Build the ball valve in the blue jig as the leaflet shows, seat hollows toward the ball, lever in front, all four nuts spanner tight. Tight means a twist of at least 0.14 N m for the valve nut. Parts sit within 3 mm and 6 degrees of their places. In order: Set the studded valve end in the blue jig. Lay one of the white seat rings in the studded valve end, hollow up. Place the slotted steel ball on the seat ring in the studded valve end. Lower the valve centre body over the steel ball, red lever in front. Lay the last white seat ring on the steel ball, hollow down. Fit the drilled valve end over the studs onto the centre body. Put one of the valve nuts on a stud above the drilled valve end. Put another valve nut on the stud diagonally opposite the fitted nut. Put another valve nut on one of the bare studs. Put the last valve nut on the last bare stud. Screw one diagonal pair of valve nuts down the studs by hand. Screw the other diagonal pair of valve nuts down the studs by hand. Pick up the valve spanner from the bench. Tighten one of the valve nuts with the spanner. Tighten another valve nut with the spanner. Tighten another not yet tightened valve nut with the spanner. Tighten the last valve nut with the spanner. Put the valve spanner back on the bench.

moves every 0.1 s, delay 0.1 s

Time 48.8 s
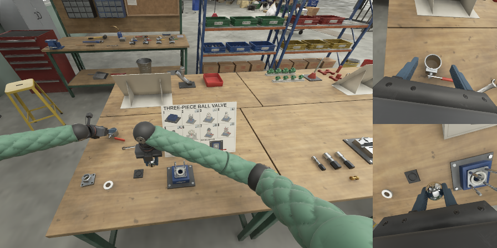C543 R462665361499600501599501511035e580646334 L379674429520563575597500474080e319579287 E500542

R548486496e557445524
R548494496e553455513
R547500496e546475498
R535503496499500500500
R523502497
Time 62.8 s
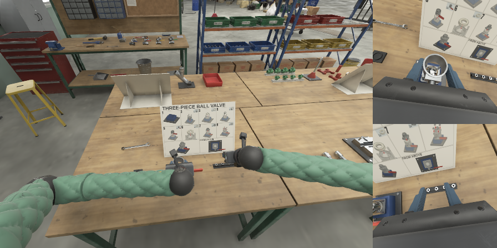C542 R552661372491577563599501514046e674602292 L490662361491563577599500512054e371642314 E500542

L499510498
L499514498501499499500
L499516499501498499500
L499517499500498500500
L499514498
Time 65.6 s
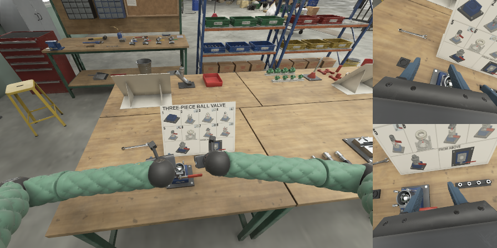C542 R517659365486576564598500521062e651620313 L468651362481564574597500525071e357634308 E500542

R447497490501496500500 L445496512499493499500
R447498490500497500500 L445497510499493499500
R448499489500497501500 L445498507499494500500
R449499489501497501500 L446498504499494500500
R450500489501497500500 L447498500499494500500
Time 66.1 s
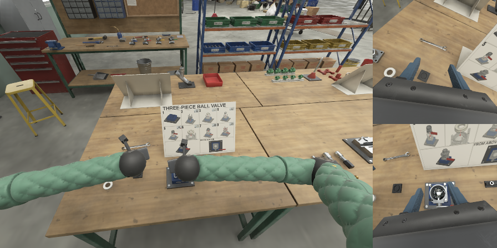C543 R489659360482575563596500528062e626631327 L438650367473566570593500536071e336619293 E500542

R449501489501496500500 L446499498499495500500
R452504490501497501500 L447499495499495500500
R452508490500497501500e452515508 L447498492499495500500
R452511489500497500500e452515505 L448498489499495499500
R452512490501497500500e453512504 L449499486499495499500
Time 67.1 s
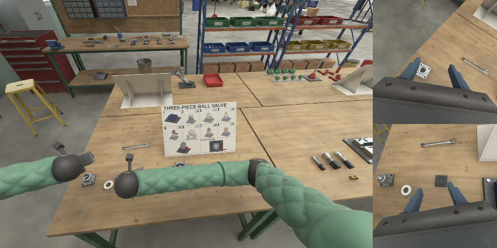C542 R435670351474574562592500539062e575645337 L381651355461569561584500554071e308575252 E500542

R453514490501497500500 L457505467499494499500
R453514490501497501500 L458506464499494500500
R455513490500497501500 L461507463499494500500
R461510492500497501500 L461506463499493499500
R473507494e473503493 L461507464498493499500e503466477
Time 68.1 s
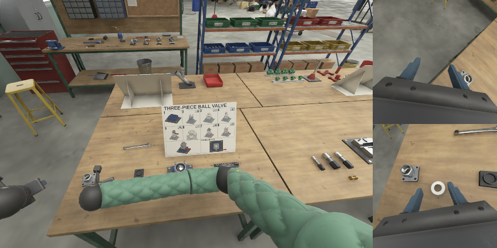C542 R404681345469573561589500545062e545649333 L345659327452572551573500569071e308537228 E500542

hold
hold
L501498499
hold
R503498499 L503498500
hold
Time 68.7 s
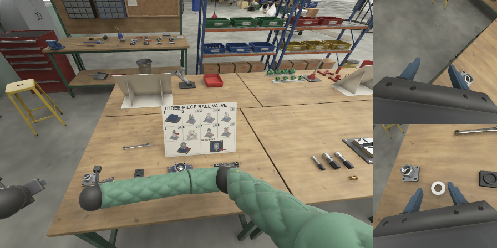C542 R404680345469573561589500545062e545649333 L345659326452572551573500569071e308536227 E500542

R502498499 L502498499
hold
hold
R501502500
R501505502
R500510505
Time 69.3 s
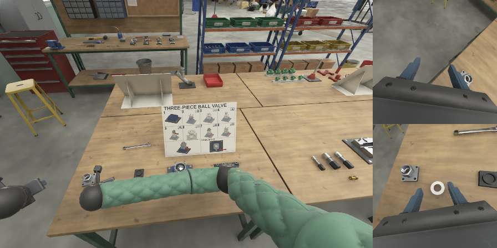C542 R405681345469573561589500545062e546649333 L345659327452572551573500569071e308537228 E500542

R499515507
R498515507
R498513506
R499508503
R500504501
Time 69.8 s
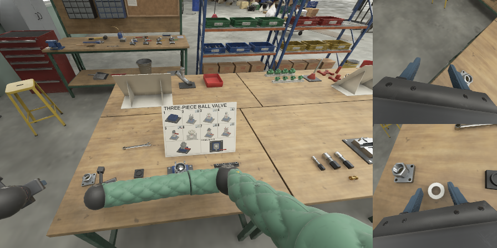C542 R403689349470573561589500545062e546650332 L345659327452572551573500569071e308537227 E500542

hold
hold
R501498499500500501479
hold
hold
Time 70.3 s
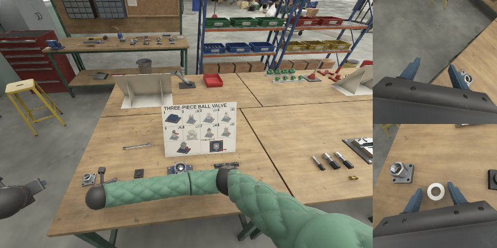C542 R403690350469573561589501545062e546650331 L345659327452572551573500569071e308537228 E500542

hold
hold
hold
R502494499501500500497 L507501503500500500489
R505489499 L513504508501499500500
R513482499500501500500 L522509515
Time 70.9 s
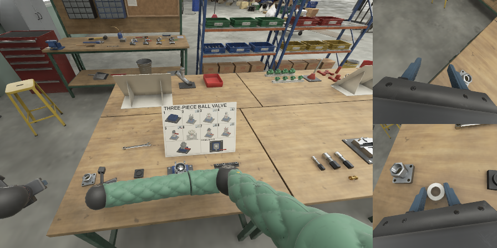C542 R404689350469573561589500545044e546650332 L347659328452572551573500569060e308538228 E500542

R521477499500502500500 L530512520501499501500
R532474500500504500500 L536515524501499502500
R540474499500505500500 L537516525
R545476499500505500500 L536515524501499501500
R547476498500505500500 L536515524501498501500
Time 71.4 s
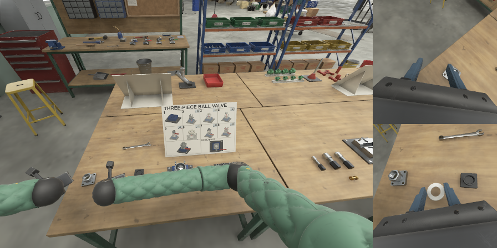C542 R419677349472573563592501540044e556648334 L363667340450570551572500570060e307562241 E500542

R547478498500505499500 L534514522501498501500
R549479498500505499500e533498500 L532514521501499501500
R549481499500506500500 L523510515
R550483498500506500500 L515505509501500501500
R550484498500506500500 L507501504
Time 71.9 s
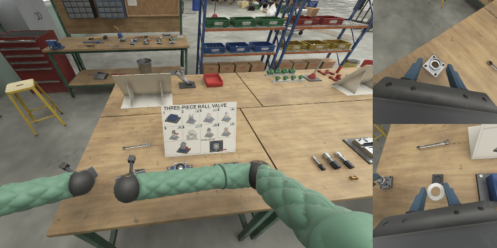C542 R444666349478573565595501531044e576647335 L378675350448569550570501571060e311587256 E500542

R551485498500506499500
R550486499500506499500
R550487499500506500500
R552490499500506500500
R552493498501505500500e543495486 L501498499
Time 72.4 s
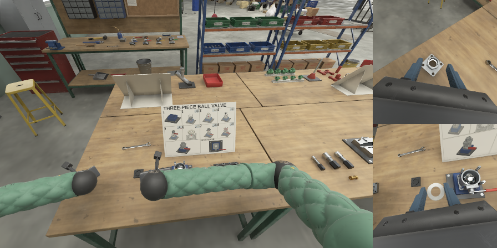C542 R470659348485573567598501521044e597643333 L378675351448569551570500571060e312589258 E500542

R549497499501505500500
R546500498500505500500
R535501498500504499500
R522501499500503499500
R510500499
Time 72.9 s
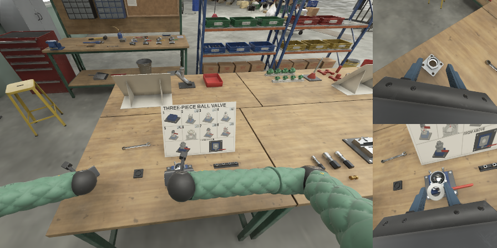C542 R492658348491573568599500513044e619640325 L378675351448569551570500571060e311589258 E500542

hold
hold
hold
hold
hold
hold
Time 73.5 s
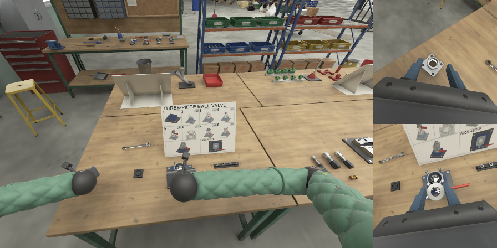C542 R494658348492573568599500512044e621640324 L378675351448569551570500571060e311589257 E500542

hold
hold
hold
R500499500
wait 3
R501499502
R500499507
R499499514
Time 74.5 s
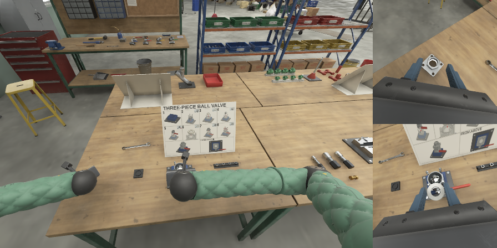C542 R494659349492573568599500512044e621639324 L378675351448569551570500571060e311589258 E500542

R499500519
R499501520
R499503519
R499507513
R500511509
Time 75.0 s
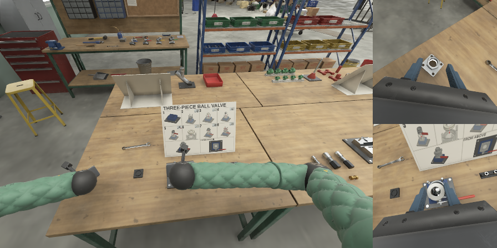C542 R493660359492573568599500512044e621637326 L378675351448569551570500571060e311589257 E500542

R500514505
R501515501
R501511499
R501508499
R501505499
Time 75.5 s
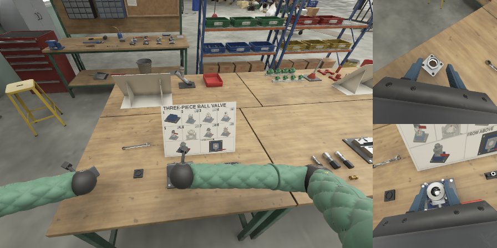C542 R492667362492573568599500512044e622638325 L378675351448569551570500571060e311589257 E500542

R501502499
R500500499
hold
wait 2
R501500499500500500512
hold
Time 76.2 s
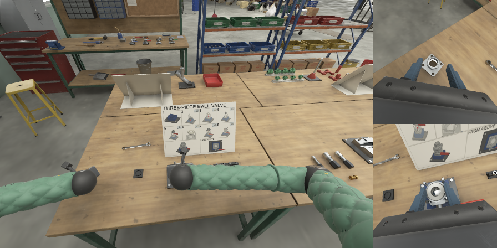C542 R492669362492573568599500512044e622639324 L378675351448569551570500571060e311589258 E500542

hold
hold
R501496499 L500500500
R501492499 L498503501
R501487499 L496509502
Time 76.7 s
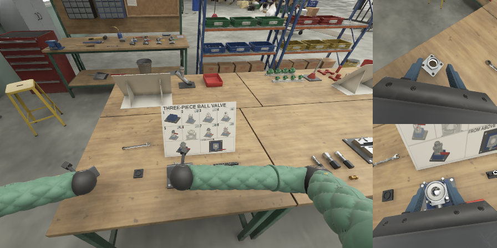C542 R492669362492573568599500512056e622639324 L378675351448569551570500571060e311589257 E500542

R501481499 L494515505500501500500
R501480499 L493519506
R501484499 L494518506
R501491499 L496513504
R501495499 L498508502
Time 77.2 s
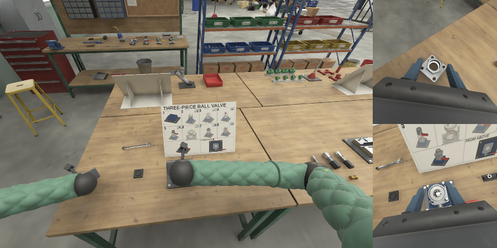C542 R492661362492573568599500512056e621637327 L374684354448569551571500571060e312592258 E500542

hold
L501499499
L501498499501500500460
L500499499501500500460
L500499499500501500460
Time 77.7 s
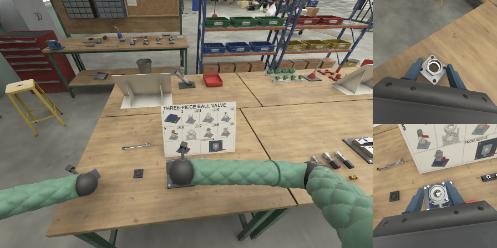C542 R492660361492573568599500512056e621636327 L374686355448568551571500571060e312593258 E500542

L501498499500501500460
L501498499500500500462
hold
hold
hold
R509498501498500500472 L502493499
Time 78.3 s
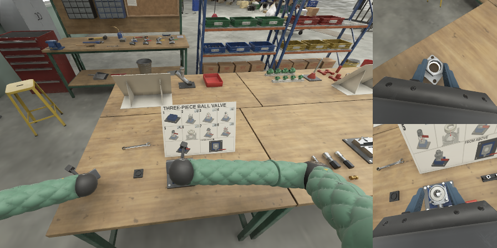C542 R492660362492573568599500512056e621636327 L373687355449569552571500570038e312592258 E500542

R518498503497500500500 L505488499500502500500
R531497506494500500500 L514481500500506500500e499493503
R541498508492500500500 L523476499500510500500e500493504
R547501509491500499500 L535473499500515501500e499495504
R546507508491500499500 L543474499501520501500
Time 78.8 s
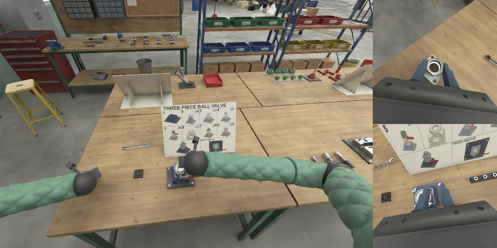C542 R507660365493579560599500512028e633631323 L381679355455569557578500562038e312589258 E500542

R544512509491500499500 L547475500501522500500
R542518509491500499500 L548476501500522500500
R542522509491500499500 L549478504500523500500
R541525508492500499500 L550479507500524500500
R539524507493500499500 L550480511501524499500
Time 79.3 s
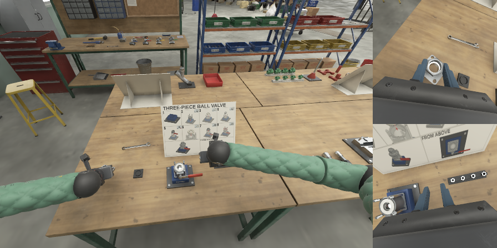C542 R529669370494588546599500512028e653620312 L406667357481569570597501526038e311589260 E500542

R537523507493500499500 L551481513501525499500
R527516505495500500500 L551483512500525500500
R517510502497500500500 L552485509500524500500
R509504501 L555486506501525500500
R503500500499500500500 L555488502501525500500e511509528
